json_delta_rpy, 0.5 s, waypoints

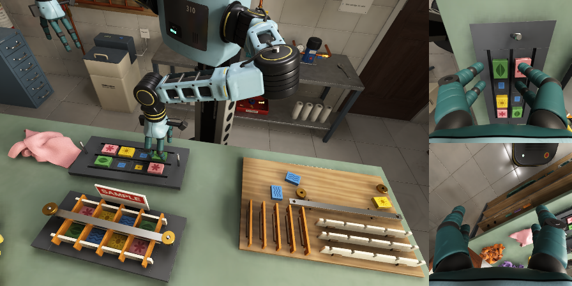R 383 -362 1095, 0 0 -100, 0 100 0, 112, tips 19 -66 131, 19 66 131, -19 66 131, -19 -66 131. L 423 162 936, 0 0 -100, 88 48 0, 55, tips 18 36 131, 19 -35 131, -19 -35 131, -19 35 131. Base. Camera 715 554 1500, -56 -36 -75, -61 79 7

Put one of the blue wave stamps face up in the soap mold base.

{"right": {"position": {"x": -0.6, "y": 1.0, "z": 0.7}, "rotation": {"roll": -0.1, "pitch": -0.1, "yaw": 0.0}, "thumb": {"thumb_x": 0.0, "thumb_y": 0.1, "thumb_z": 0.0}, "index": {"index_x": 0.0, "index_y": -0.1, "index_z": 0.0}, "middle": {"middle_x": 0.0, "middle_y": -0.1, "middle_z": 0.0}, "ring": {"ring_x": 0.0, "ring_y": 0.1, "ring_z": 0.0}}, "left": {"position": {"x": -50.1, "y": 131.9, "z": 42.2}, "rotation": {"roll": 0.0, "pitch": 0.1, "yaw": -30.7}, "grip": 0.48, "thumb": {"thumb_x": 0.0, "thumb_y": -0.3, "thumb_z": 0.2}, "index": {"index_x": 0.0, "index_y": -0.4, "index_z": 0.0}, "middle": {"middle_x": 0.0, "middle_y": -0.7, "middle_z": 0.0}, "ring": {"ring_x": 0.0, "ring_y": 0.9, "ring_z": 0.0}}, "base": {"forward": 0.0, "left": 0.1, "turn_left": 0.0}}
